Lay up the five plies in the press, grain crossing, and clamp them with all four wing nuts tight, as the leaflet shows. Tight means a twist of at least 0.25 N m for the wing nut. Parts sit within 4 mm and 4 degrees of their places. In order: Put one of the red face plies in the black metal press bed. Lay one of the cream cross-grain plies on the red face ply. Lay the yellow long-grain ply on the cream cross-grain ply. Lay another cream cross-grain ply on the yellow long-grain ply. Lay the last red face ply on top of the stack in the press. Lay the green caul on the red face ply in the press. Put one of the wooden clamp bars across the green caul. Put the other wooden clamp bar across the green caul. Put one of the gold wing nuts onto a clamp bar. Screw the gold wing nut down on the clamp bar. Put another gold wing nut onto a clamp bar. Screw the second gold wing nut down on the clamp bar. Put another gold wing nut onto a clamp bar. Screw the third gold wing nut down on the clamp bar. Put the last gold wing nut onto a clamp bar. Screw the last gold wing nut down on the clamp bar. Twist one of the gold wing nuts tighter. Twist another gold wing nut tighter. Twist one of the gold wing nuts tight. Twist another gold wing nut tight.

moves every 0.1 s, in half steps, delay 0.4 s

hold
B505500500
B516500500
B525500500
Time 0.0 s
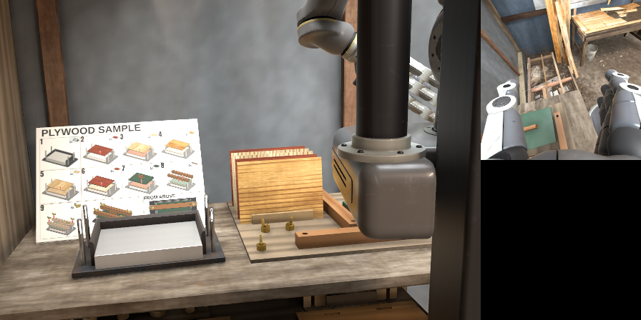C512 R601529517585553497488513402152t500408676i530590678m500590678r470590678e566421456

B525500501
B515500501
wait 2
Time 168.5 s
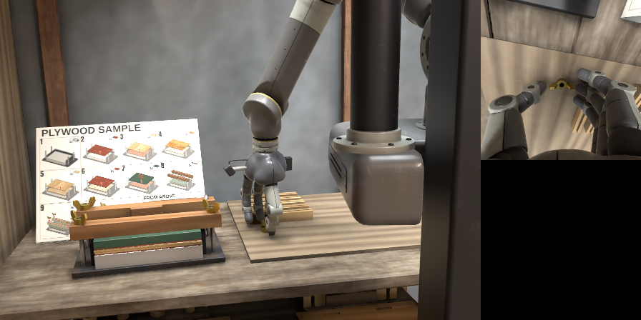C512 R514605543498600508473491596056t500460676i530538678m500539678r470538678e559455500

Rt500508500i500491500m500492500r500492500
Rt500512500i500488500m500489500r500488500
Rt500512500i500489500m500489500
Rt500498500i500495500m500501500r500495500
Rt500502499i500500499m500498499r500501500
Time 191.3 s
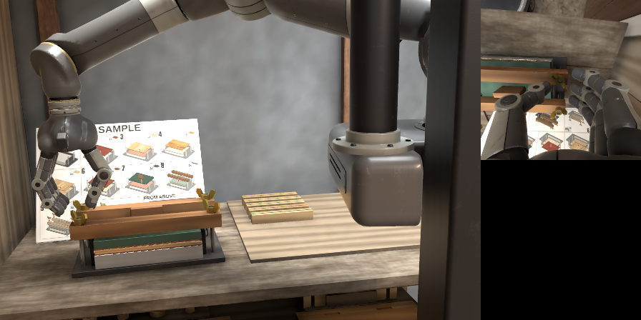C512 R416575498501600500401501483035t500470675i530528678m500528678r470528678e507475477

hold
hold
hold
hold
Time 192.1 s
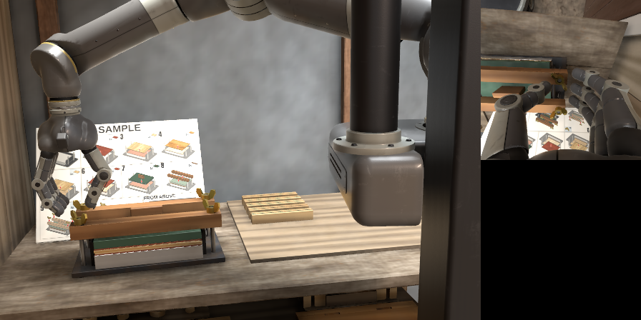C512 R416575498500600500401500483035t500470675i530528678m500528678r470528678e507475477

R500518498t500501500i500499500r500499500
R502516500500508502500
R502510500500542502500e501502504
R502502500500580500500e498500500
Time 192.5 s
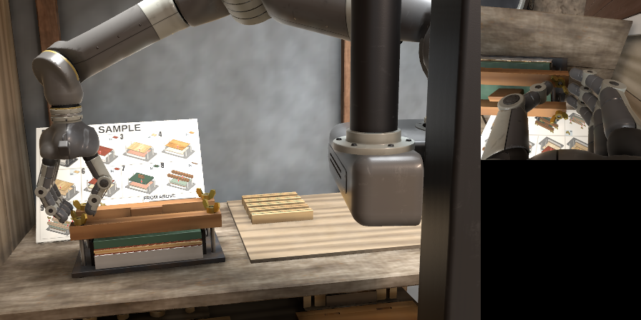C512 R416579498501600500401501483027t500473676i530524678m500524678r470524678e507477477

R500500500500596500500
R498500498500598500500t500501500
R498500498500598500500
R498500498500600500500
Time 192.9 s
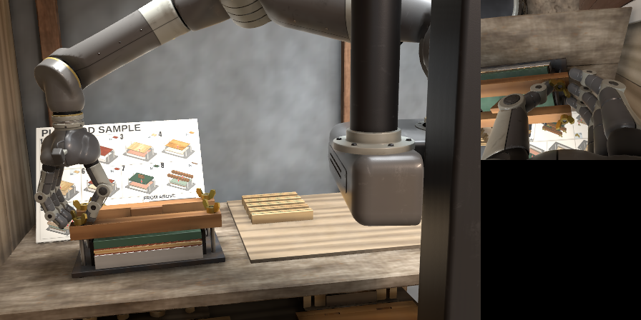C512 R416582498500600500401500516027t500474676i530523678m500524678r470523678e507478478

R498500498500600500500t500502499
R498500498500600500500e497496493
R498498498502600500500m500499500
R496498497502600502500
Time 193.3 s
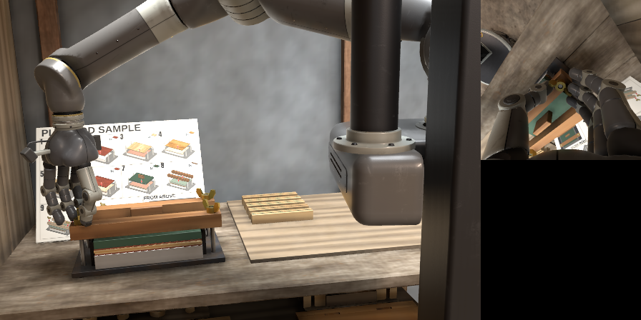C512 R416582498500600500432500573027t500473676i530523678m500524678r470523678e505477476

R496500497500600502500m500498500
R496498499500600500500t500502500
R496498499500602500500
R496498499500602502500m500496499
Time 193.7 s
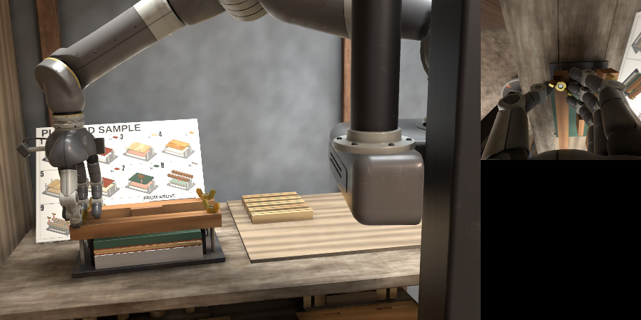C512 R416582498500600500501500600028t500474676i530523678m500525678r470523678e504476474

R498500502500604502500t500502499e494498491
R498500502500598500500m500494499
R498498502500562500500
Rt500504499m500486497
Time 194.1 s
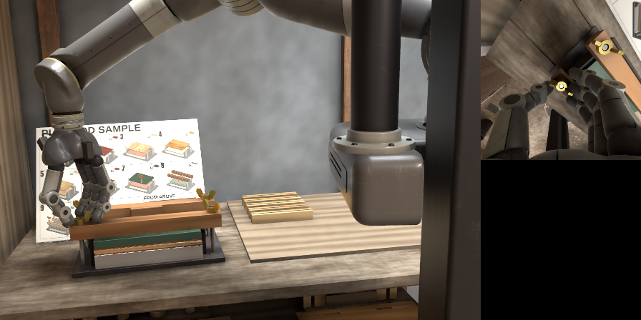C512 R416582498500600500569500573029t500474676i530523678m500526679r470523678e503474470

R496500511500510502500m500484496
Rt500505499m500482496
Rm500481495
R496500511502502500500t500500499i500505500m500484495r500505500
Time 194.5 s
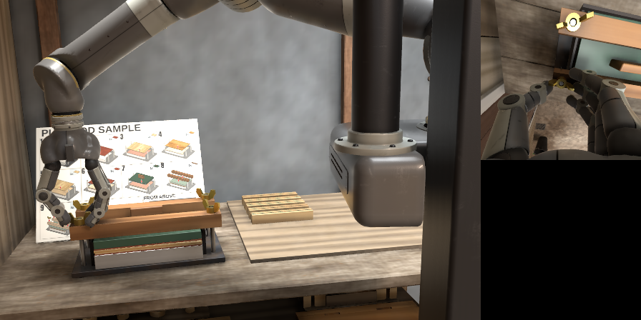C512 R417582496501600500596499528037t500473676i530523678m500533680r470523678e502473468

R496500511502488502500t500499498m500484494r500506500
R496496511502476502500m500484494
R494482511502482502500t500499499m500484494
R492464511t500499500
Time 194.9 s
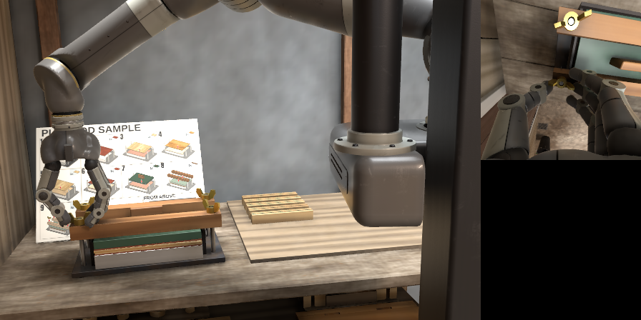C512 R417582496501600499596499527036t500473676i530524678m500532680r470524678e501473468

R491450506m500484494
R493448505502492502500
R498472500500458500500t500501500m500492498
R500494502500422498500m500507504
